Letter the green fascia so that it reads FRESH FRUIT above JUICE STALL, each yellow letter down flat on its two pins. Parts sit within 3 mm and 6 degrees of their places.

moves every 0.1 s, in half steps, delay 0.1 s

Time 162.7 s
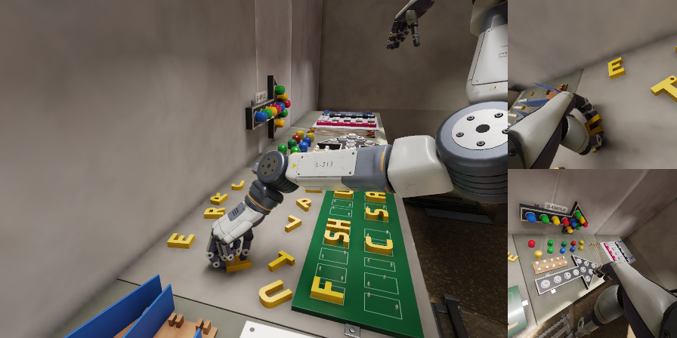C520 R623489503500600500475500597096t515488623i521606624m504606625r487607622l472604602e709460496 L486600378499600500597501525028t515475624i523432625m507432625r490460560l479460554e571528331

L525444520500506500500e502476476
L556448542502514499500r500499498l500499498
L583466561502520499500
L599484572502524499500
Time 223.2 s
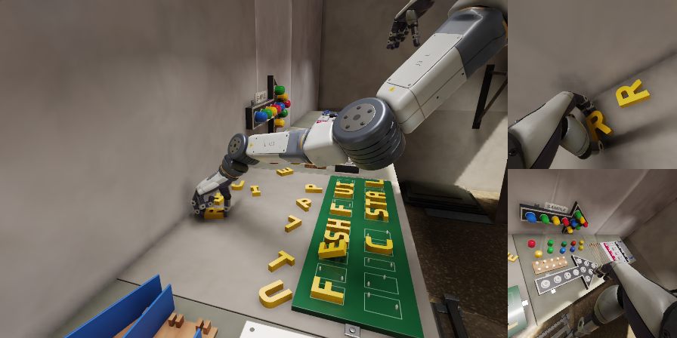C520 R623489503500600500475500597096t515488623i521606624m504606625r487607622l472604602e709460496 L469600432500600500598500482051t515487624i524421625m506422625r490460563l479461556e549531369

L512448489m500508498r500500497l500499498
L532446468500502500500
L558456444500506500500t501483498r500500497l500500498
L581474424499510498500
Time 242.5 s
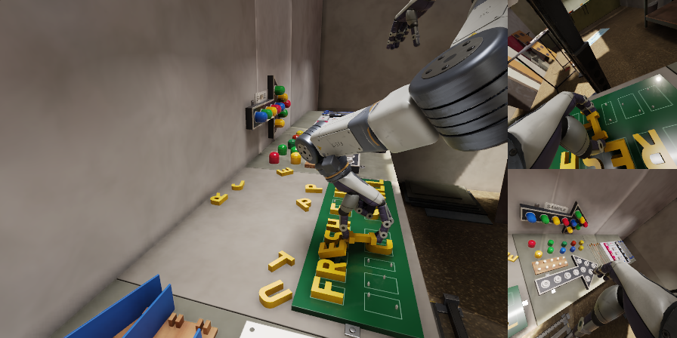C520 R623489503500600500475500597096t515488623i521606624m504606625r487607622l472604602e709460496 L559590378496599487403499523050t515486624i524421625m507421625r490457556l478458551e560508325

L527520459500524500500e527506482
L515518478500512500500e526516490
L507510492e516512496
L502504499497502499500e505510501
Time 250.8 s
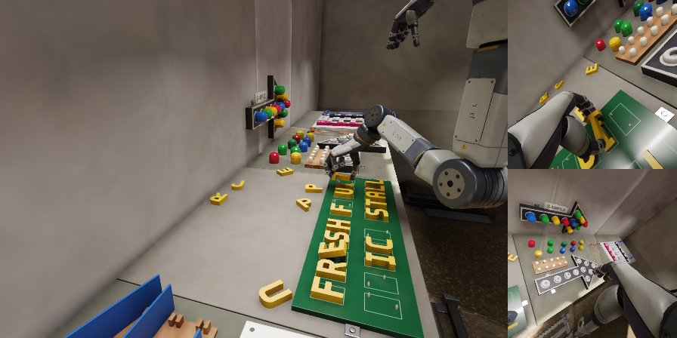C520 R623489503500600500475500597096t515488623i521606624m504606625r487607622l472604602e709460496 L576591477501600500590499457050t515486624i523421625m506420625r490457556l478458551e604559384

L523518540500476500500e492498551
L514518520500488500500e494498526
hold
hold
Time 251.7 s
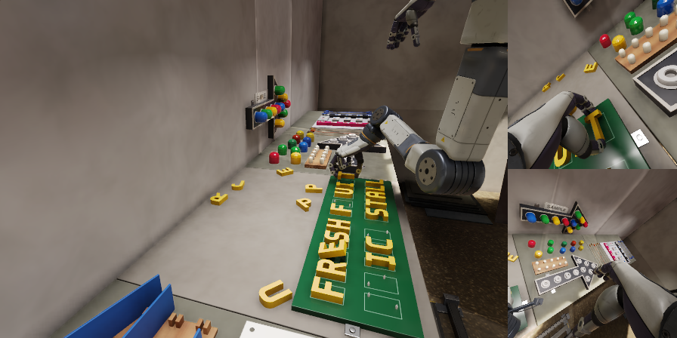C520 R623489503500600500475500597096t515488623i521606624m504606625r487607622l472604602e709460496 L579594483501600500594499467050t515486624i523421625m506420625r490457556l478458551e603558391

L498508497e485500497
L499510498500498500500e480498498
L500510500e478498499
L500510500e479496500
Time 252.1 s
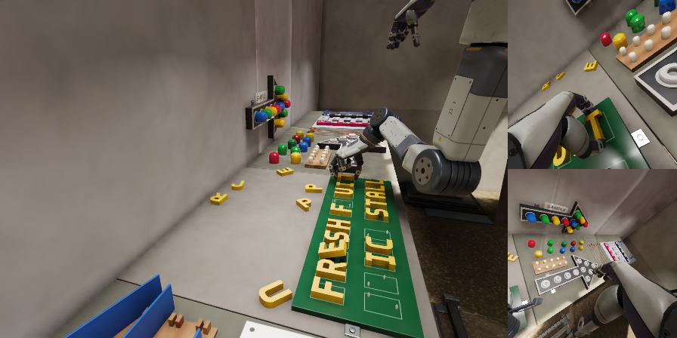C520 R623489503500600500475500597096t515488623i521606624m504606625r487607622l472604602e709460496 L579596482501600500595499468050t515486624i523421625m506420625r490457556l478458551e599558391

L498510501e478498499
L501510502e479496500
L500512500e479498500
L500514500e481496499
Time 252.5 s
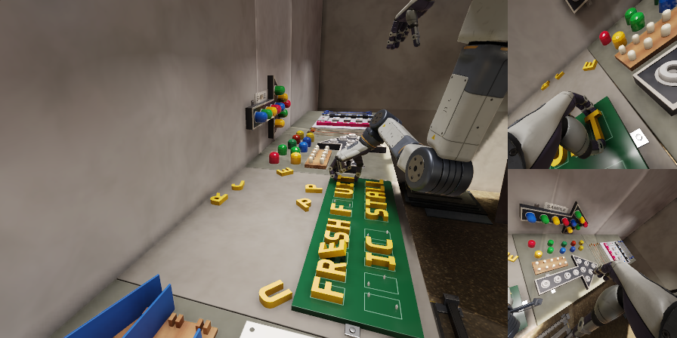C520 R623489503500600500475500597096t515488623i521606624m504606625r487607622l472604602e709460496 L579597482501600501595500468050t515486624i523421625m507420625r490457556l478458551e595558391

L500516500e481496499
L499514498e487498498
Le495500499
hold
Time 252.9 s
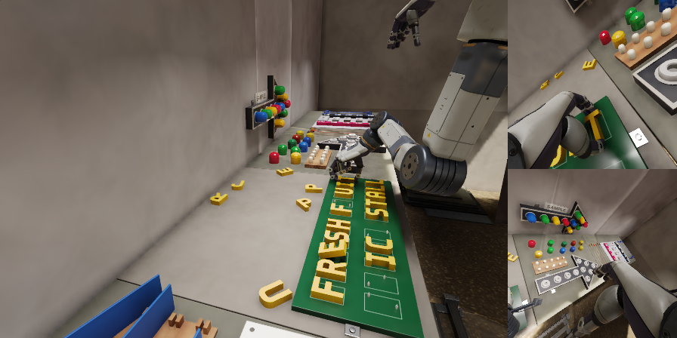C520 R623489502500600500475500597096t515488623i521606624m504606625r487607622l472604602e709460496 L579598482501600501595500468050t515486624i523421625m506421625r490457556l478458551e593557391

hold
L499510498t501491499i500504500m500503500
L499506498t500499500i500499500m500500501
L500504500t500502500i500498500m500498500
L500504500t500504500i500496500m500496500
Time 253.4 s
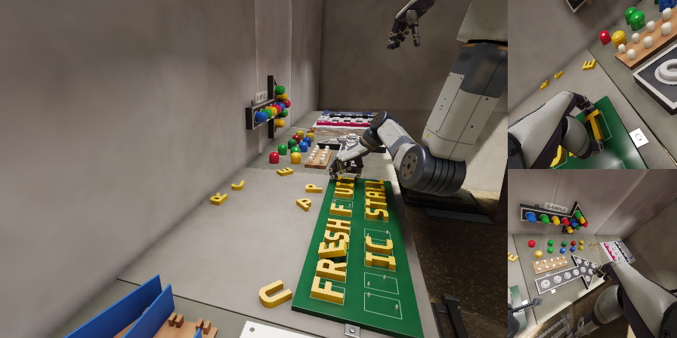C520 R623489502500600500475500597096t515488623i521606624m504606625r487607622l472604602e709460496 L579598482501600501595500468053t515488624i523420625m506420625r490457556l478458551e593557391

L500502500t500505500i500495500m500494500r500501502l500501501
L500498500m500493500r500504504l500501503
L499490498t500502500m500493500r500501505l500501503
L498478501502498499500t500502500i500497500m500494500r500501503l501502506
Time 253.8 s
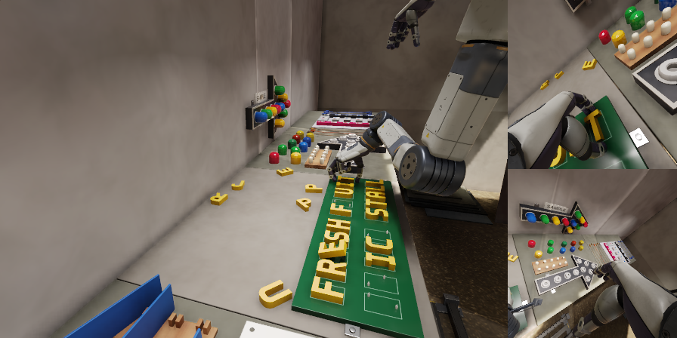C520 R623489503500600500475500597096t515488623i521606624m504606625r487607622l472604602e709460496 L579598482501600500595499468063t515492624i523415625m506413625r490459559l478459553e593557391

L488462507502494499500m500499500r500499505l500500503
L476454514503488498500l500500503e489494525
L452460530506478499500l500500502e473488541
L430476542509468500500r500500502e464484553
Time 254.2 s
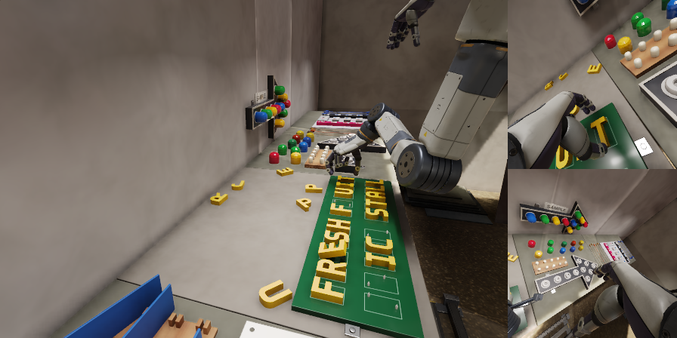C520 R623489503500600500475500597096t515488623i521606624m504606625r487607622l472604602e709460496 L575590485502600503597499475066t515493624i523413625m506412625r490459564l478460558e591556395

L413490550511462499500e473482562
L414498551511462499500r500501501l501500501e486482564
L414500551512460500500r500501501
L418502549513460502500
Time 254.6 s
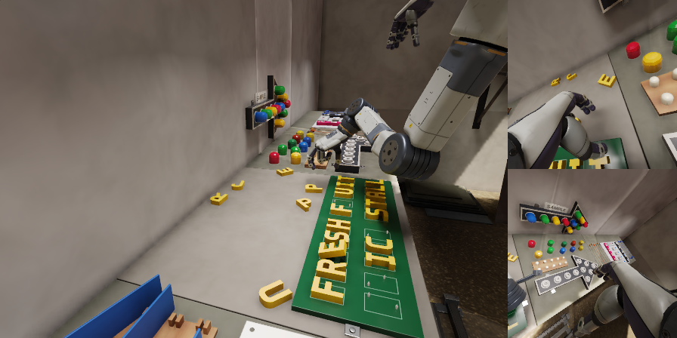C520 R623489503500600500475500597096t515488623i521606624m504606625r487607622l472604602e709460496 L559589495501599510600499500066t515494624i523413625m506412625r490459565l479461559e587553407

L416502550513460502500e471468567
L416504550511462503500e464460569
L411504551511460503500
L418508549511462503500
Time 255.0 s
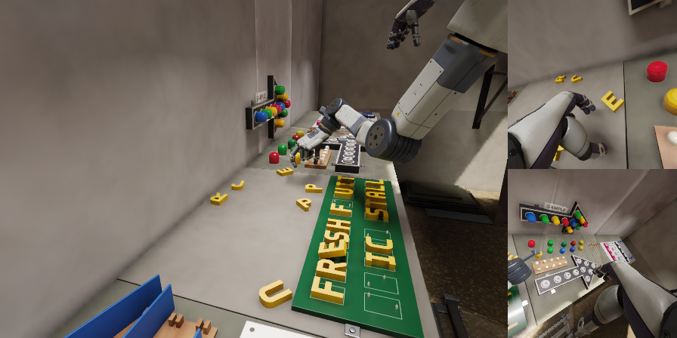C520 R623489503500600500475500597096t515488623i521606624m504606625r487607622l472604602e709460496 L542590505496598517597499526066t515494624i523413625m506412625r490460566l479460559e582546421

L428508543509466504500
L440512536507472505500
L458514527506480503500
L472516516504488502500
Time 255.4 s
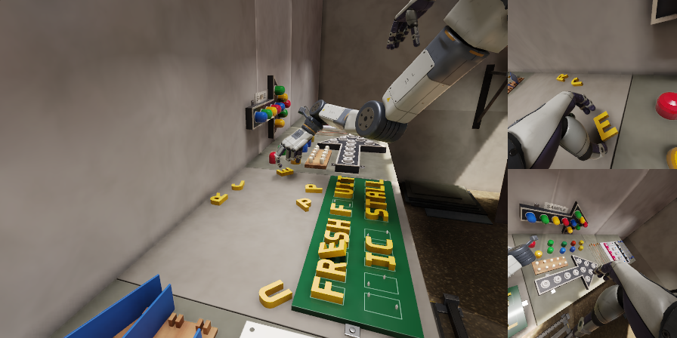C520 R623489503500600500475500597096t515488623i521606624m504606625r487607622l472604602e709460496 L530592513490597521590499544066t515494624i523413625m506412625r490460566l479460559e581537434

L488512507501494502500
L497506502501498502500
hold
hold
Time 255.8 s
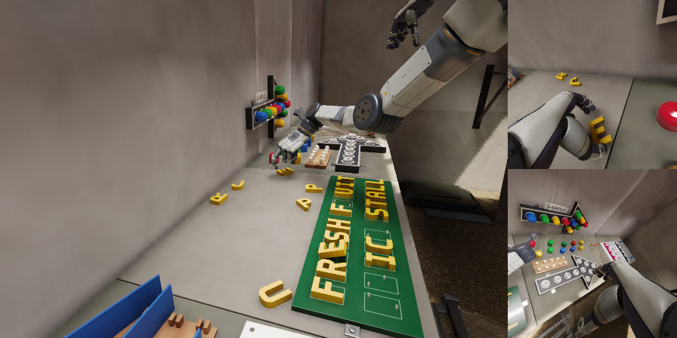C520 R623489503500600500475500597096t515488623i521606624m504606625r487607622l472604602e709460496 L528593514489597522588500547066t515494624i523413625m506412625r490460566l479460559e581535436

hold
L500514500
L503528501
L504536502498502501500
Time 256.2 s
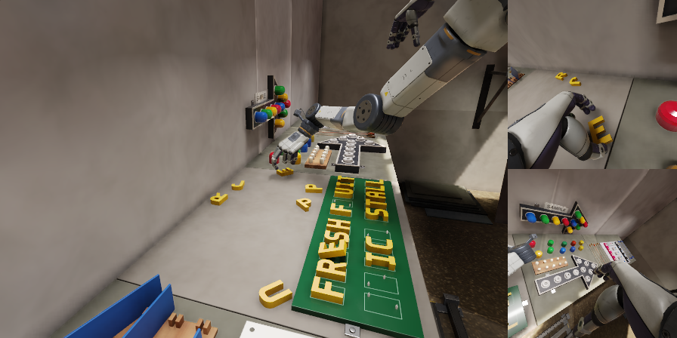C520 R623489503500600500475500597096t515488623i521606624m504606625r487607622l472604602e709460496 L529597514489597522588500547066t515494624i523413625m506412625r490460566l479460559e581535437

L504532502t500494500i500507500m500506500
L500522500t500488500i500512500m500512500
L500514500i500511500m500512500
Lt500497500i500501500m500501500
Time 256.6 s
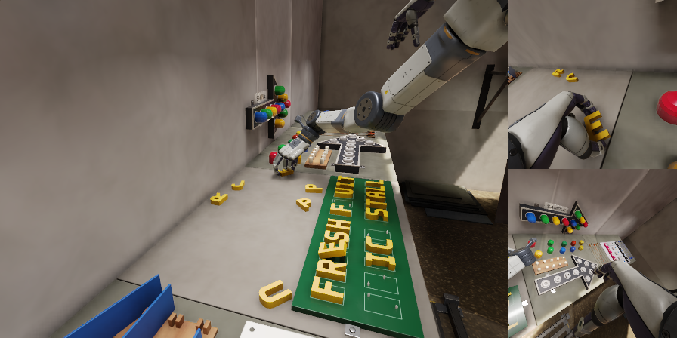C520 R623489503500600500475500597096t515488623i521606624m504606625r487607622l472604602e709460496 L529600514488597521589501546052t515487624i524421625m507421625r490460566l479460559e582533438

L500504500t500492499i500501500m500500499r500500498l500500498
Lt501485498i499504500m500503499r500500497
Li499506499l501500497
Lt501484498i499510499m500508499r500500497
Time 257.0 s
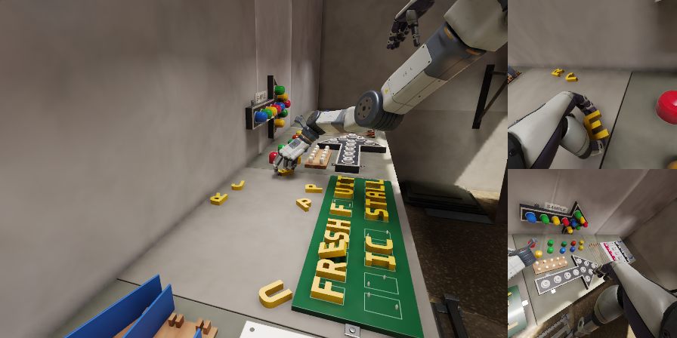C520 R623489503500600500475500597096t515488623i521606624m504606625r487607622l472604602e709460496 L529600514488597521589501546051t515485624i523420625m507419625r490460563l479460557e582533439

L499498498r500500497l501499498
L499488498l500500498
L499484498r500500497l500500498
Ll500500498
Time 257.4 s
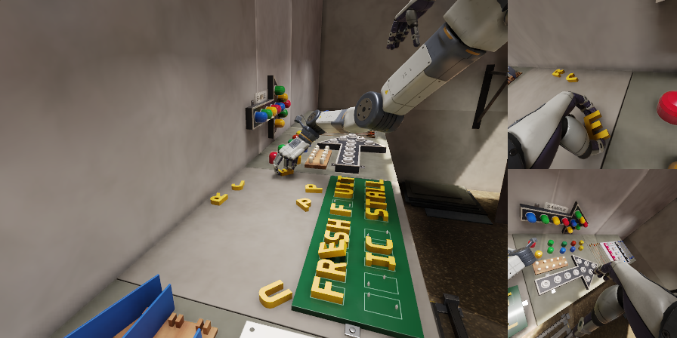C520 R623489503500600500475500597096t515488623i521606624m504606625r487607622l472604602e709460496 L529599514488597521589500546050t515486624i523420625m507420625r490460560l479460555e582534438

hold
Lr500499498l500499498
hold
L498496501
L498488501m499507499r499499498l500499499
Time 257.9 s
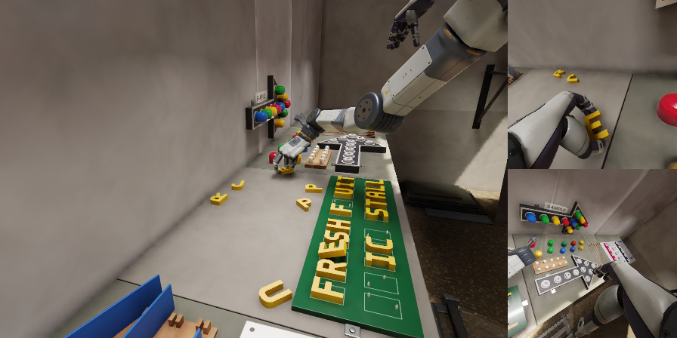C520 R623489503500600500475500597096t515488623i521606624m504606625r487607622l472604602e709460496 L529598514488597521589500546050t515486624i523420625m507420625r491459558l479459552e582534438

L501476497
L507464484500502500500
L516456463500508500500r500498499
L527464430500514500500
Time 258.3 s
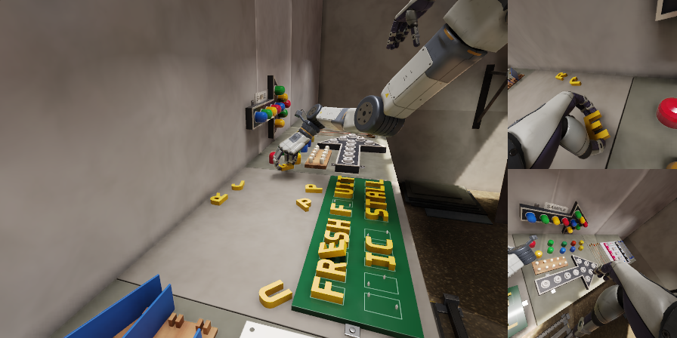C520 R623489503500600500475500597096t515488623i521606624m504606625r487607622l472604602e709460496 L530592511489597522590501544050t515486624i523420625m506420625r490458556l478458551e581538432

L537478400500520500500e492572369
L544490383499524498500e492564353
L548496378499526498500e494550349
L548500383502524499500e499536353
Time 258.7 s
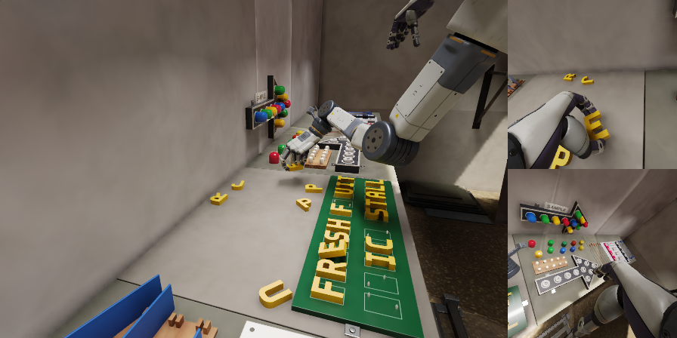C520 R623489503500600500475500597096t515488623i521606624m504606625r487607622l472604602e709460496 L537589491492597523595500531050t515486624i523420625m506420625r490457556l478458551e580550406

L548502383500524500500e499522353
L546500384500524500500e499510353
L545500382499524498500e498496356
L545500382499524498500e500484355
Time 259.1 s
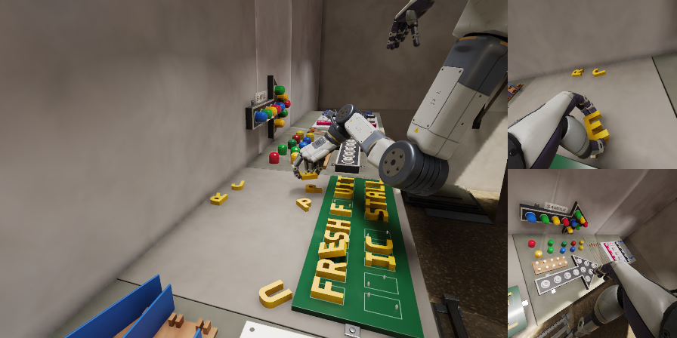C520 R623489503500600500475500597096t515488623i521606624m504606625r487607622l472604602e709460496 L546589469496597525599500516050t515486624i523420625m506420625r490457556l478458551e579553378

L545500382499524498500e500470355
L545498382500524500500e502456354
L545500385500524500500e502444358
L546500384500524500500e503430360
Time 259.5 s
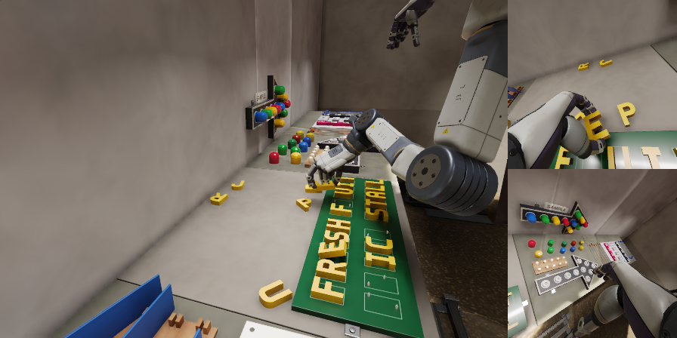C520 R623489503500600500475500597096t515488623i521606624m504606625r487607622l472604602e709460496 L556588443501597525600500498050t515486624i523420625m506420625r490457556l478458551e579546350

L546500384499524498500e505416364
L545500382499524498500e508400369
L546500384500524500500e511388378
L546502384500524500500
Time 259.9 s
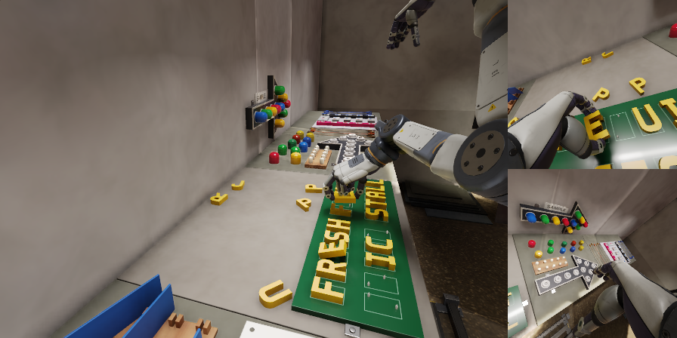C520 R623489503500600500475500597096t515488623i521606624m504606625r487607622l472604602e709460496 L564588424504597524599500484050t515486624i523420625m506420625r490457556l478458551e580528325

L546504386500524500500
L536508410499518498500
L525510439501512497500e571452450
L517510461501508497500e646496465
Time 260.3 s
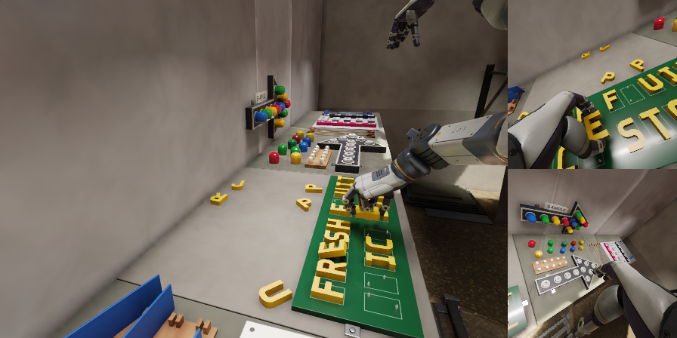C520 R623489502500600500475500597096t515488623i521606624m504606625r487607622l472604602e709460496 L571589406508597524596499471050t515486624i523420625m506420625r490457556l478458551e587510311

L513510463500508500500e706514481
L512510465e682512500
L513514470499506503500e623506510
L508516482e562504508
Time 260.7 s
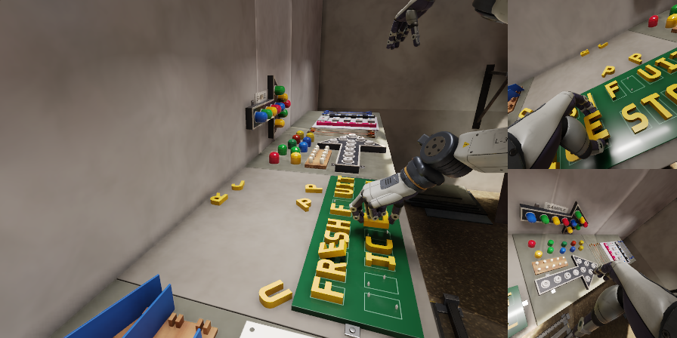C520 R623489503500600500475500597096t515488623i521606624m504606625r487607622l472604602e709460496 L573591400509597523594499467050t515486624i523420625m506420625r490457556l478458551e619512309

L500510493500502500500
hold
hold
hold
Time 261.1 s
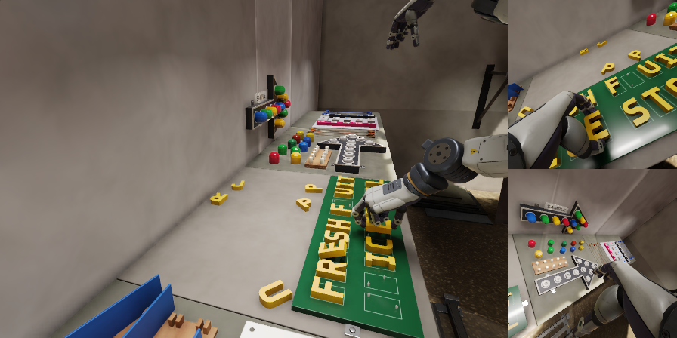C520 R623489503500600500475500597096t515488623i521606624m504606625r487607622l472604602e709460496 L573593399509597523594499466050t515486624i523420625m506420625r490457556l478458551e622512309

hold
L502506499
L502512499
L501516497
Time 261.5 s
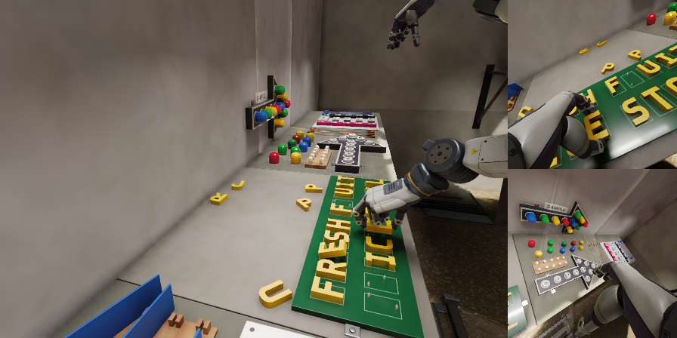C520 R623489503500600500475500597096t515488623i521606624m504606625r487607622l472604602e709460496 L573594399509597523594499466050t515486624i523420625m506420625r490457556l478458551e623513309

L500512500
L500510500t500484498
L500510500
L500512500
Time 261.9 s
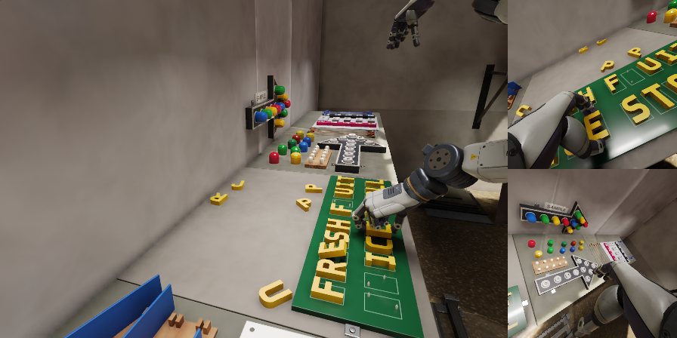C520 R623489503500600500475500597096t515488623i521606624m504606625r487607622l472604602e709460496 L573596399509597523594499466050t515486624i523421625m506420625r490457556l478458551e623514310

L500514500
L500514500
L500514500
L502512499
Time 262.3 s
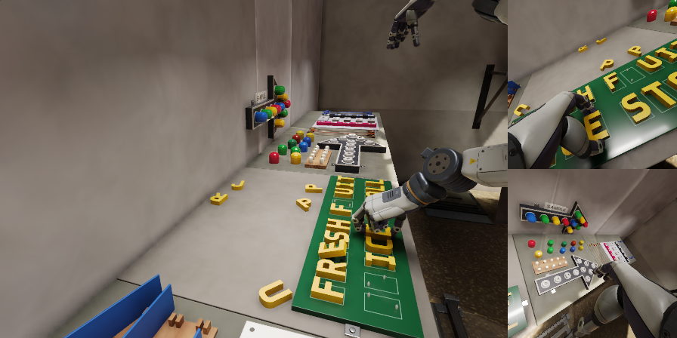C520 R623489503500600500475500597096t515488623i521606624m504606625r487607622l472604602e709460496 L573597399509597524594500466050t514486624i523421625m506421625r490457556l478458551e624515311

L502512499
hold
hold
L502508499t501491500i500504500m500503500
L501506497t500499500i500500501m500500501
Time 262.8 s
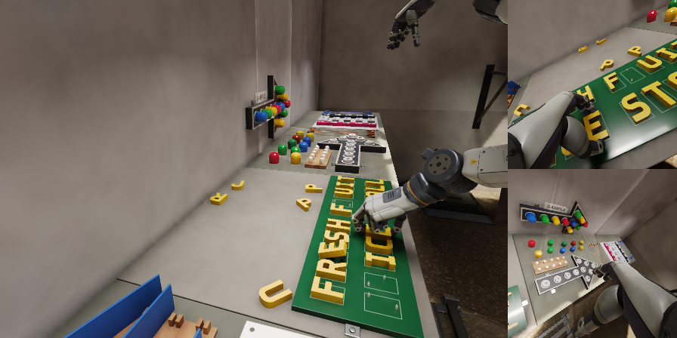C520 R623489503500600500475500597096t515488623i521606624m504606625r487607622l472604602e709460496 L573598399508597524594500466051t514486624i524420625m506420625r490457556l478458551e624515311

L502504499t500502500i500498500m500498500
L500502500t500504500i500496500m500496500
Lt500506500i500495499m500494500r500501502l500501501
L500498500m500494501r500504503l500500503
L500488500t501502500i500498500m500494501r500501505l500502505
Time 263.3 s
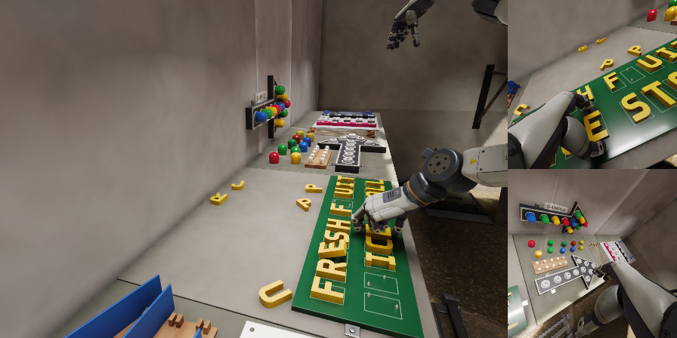C520 R623489503500600500475500597096t515488623i521606624m504606625r487607622l472604602e709460496 L574598399509597523594499466060t514491624i524416625m506417624r490458557l478459552e624515311

L499474498m500495501r500501503l500501503
L487456494497500502500m500500501r500499505l501503504e509482492
L470448485495500503500t500494500i500506500m500506500r500501506l501501504e528488500
L439454470489500504500t500488500i500512500m500512500e507496500
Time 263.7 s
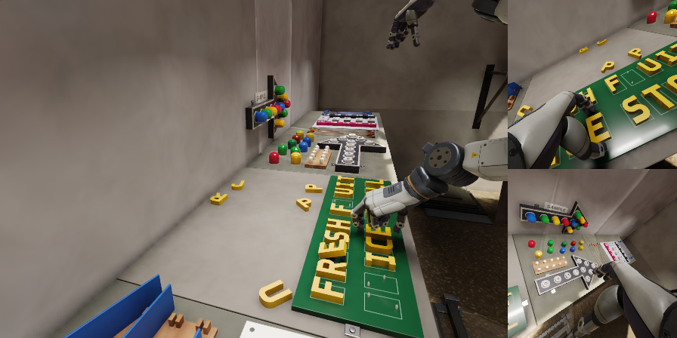C520 R623489503500600500475500597096t515488623i521606624m504606625r487607622l472604602e709460496 L571590397508597522594500466061t515491624i524416625m506414626r490459563l479461558e625512310

L411470454483502507500t500488500i500512500m500512500e469498495
L391484447479502507500t500489500i500511500m500512500e430496487
L388496444477500508500t500496500i500505500m500506500
L398502450479500507500t500498500i500504500m500506500
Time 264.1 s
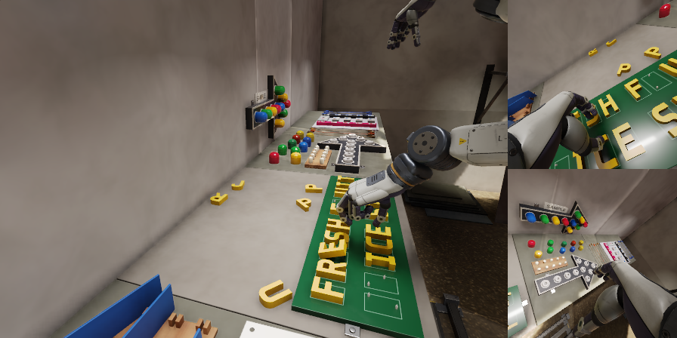C520 R623489503500600500475500597096t515488623i521606624m504606625r487607622l472604602e709460496 L555586389505599511594500466036t515479625i524429625m506427626r490460566l479461559e616511308

L413506457483500507500i500501500m500501500
L441508469487500505500t500496499i500503499m500503499r500500499e470508503
L461510481t500497500i500501500m500501500r499500500e497522511
L482508492497500502500t500495499i500503500m500504499r500500499
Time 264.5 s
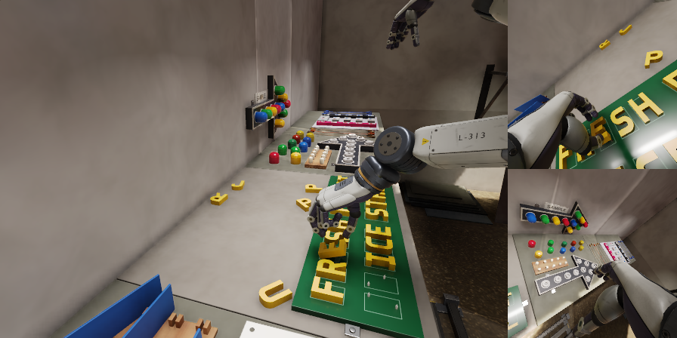C520 R623489503500600500475500597096t515488623i521606624m504606625r487607622l472604602e709460496 L539588381501600501594500466029t515476624i524432625m506431625r490460566l479461559e608512308

L494506497t501490498i499505499m500506498r500500497l500500498
Lt500501500i500499500m500499500r501500500l501500500
Lm500498501r500500501l500500501
hold
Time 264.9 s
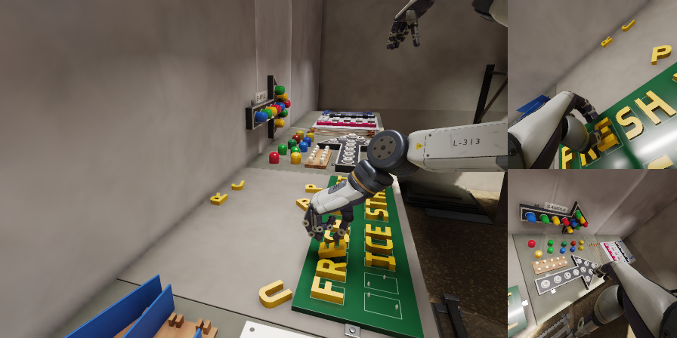C520 R623489503500600500475500597096t515488623i521606624m504606625r487607622l472604602e709460496 L538589381500600500594500466023t516471623i523434625m506433624r490460565l479461559e608513309

Lt500504500i500497500m500497500
L500504500t500502500i500498500m500498500
L500508500
L502512499
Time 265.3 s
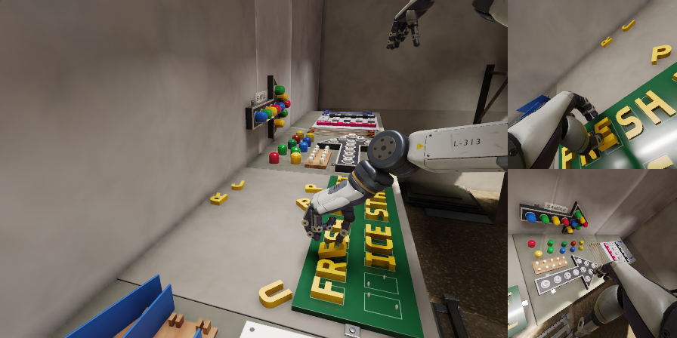C520 R623489503500600500475500597096t515488623i521606624m504606625r487607622l472604602e709460496 L538589381500600500594500466031t515476624i523430625m506430625r490460566l478461560e608514309

L503512498
L506510499
L508510498
L510510497
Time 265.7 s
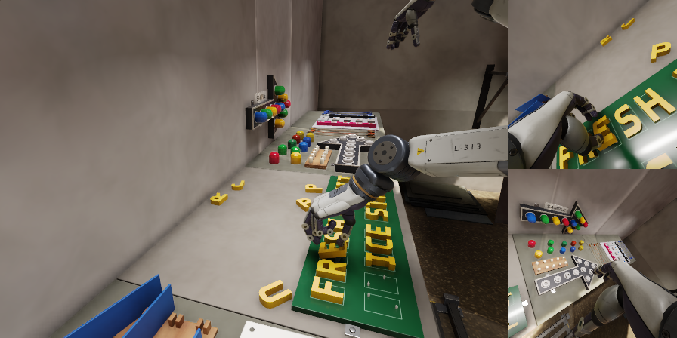C520 R623489503500600500475500597096t515488623i521606624m504606625r487607622l472604602e709460496 L539591380500600500594500466032t515477624i523430625m506430625r490460566l478461560e610515310

L510512497
L508510498
L506510499
L503510498
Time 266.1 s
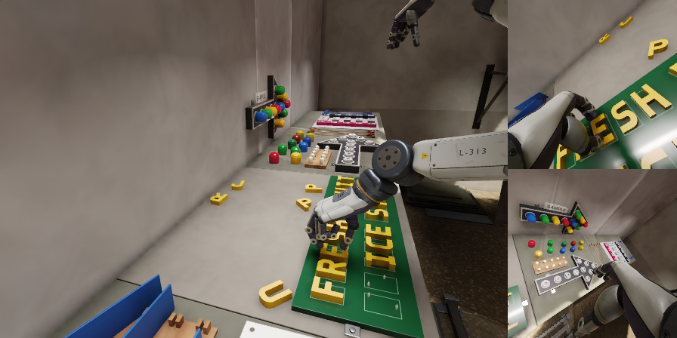C520 R623489503500600500475500597096t515488623i521606624m504606625r487607622l472604602e709460496 L541593380500600500594500465032t515477624i523430625m506430625r490460566l478461560e612515310

L503512498
L502512499
L502512499
L502514499
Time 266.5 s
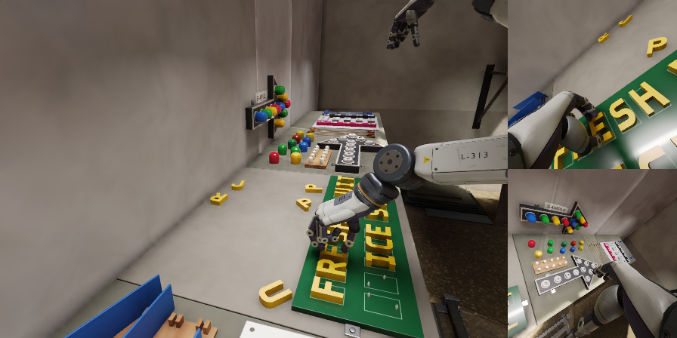C520 R623489503500600500475500597096t515488623i521606624m504606625r487607622l472604602e709460496 L541594380500600500594500465032t515477624i523430625m506430625r490460566l478461560e612516310

L502512499
L502506499t500500501
L502494499t500498500i500501500m500501500
L502478499t501494499i500503499m500503499r500500498l501500498
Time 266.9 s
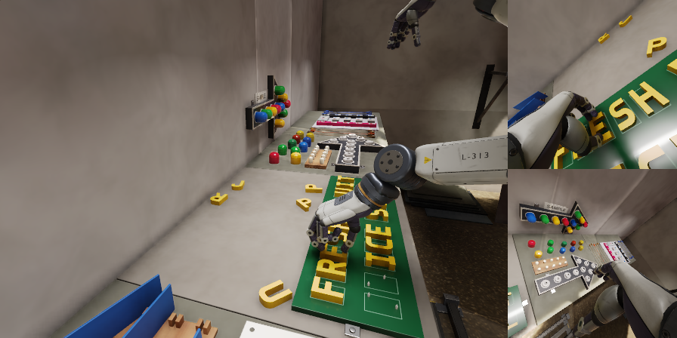C520 R623490503500600500475500597096t515488623i521606624m504606625r487607622l472604602e709460496 L541594380500600500594500465031t515476624i523430625m506430625r490460566l478461560e612516310

L499472498t501493499i500504500m500504499r500500497
L500480500t500502500i500499500m500499500r500500501l501500500
L500492500r500500502l500500501
Lm500497501
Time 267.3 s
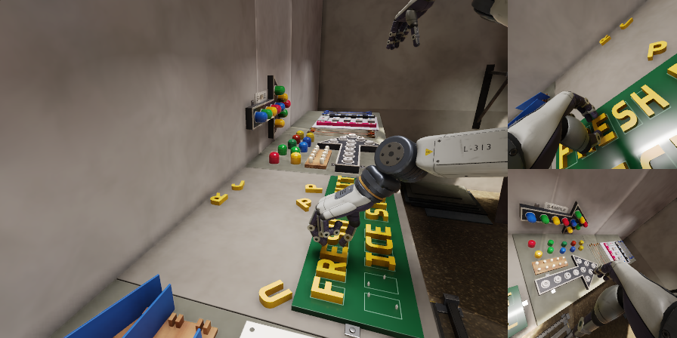C520 R623489503500600500475500597096t515488623i521606624m504606625r487607622l472604602e709460496 L541591380500600500594500466028t515474624i523431625m506431625r490460566l479461559e612514309

Lt500503501
Lt500508500i500494500m500493500
L494498494498504501500t500510500i500491500m500491500
L487498489498508501500t500508500
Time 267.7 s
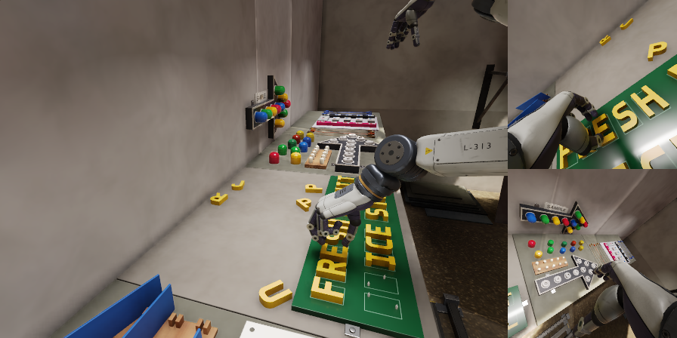C520 R623489503500600500475500597096t515488623i521606624m504606625r487607622l472604602e709460496 L541590379500600500594500465042t515482624i523425625m506424625r490460566l479461559e612513309

L472498479500516500500e480478489
L459500468500524500500e487486494
L442498455500534500500e488492495
L433498446500540500500e477494497
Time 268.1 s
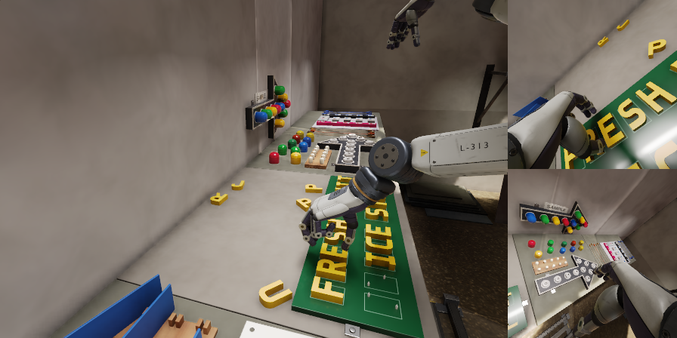C520 R623489503500600500475500597096t515488623i521606624m504606625r487607622l472604602e709460496 L534590374500600499587500451050t515486624i523421625m506421625r490460566l479461559e608510307

L427498445500542500500e464494498
L426500443500544500500e452492500
L427502445500544500500e445496504
L427504445500544500500e449516515
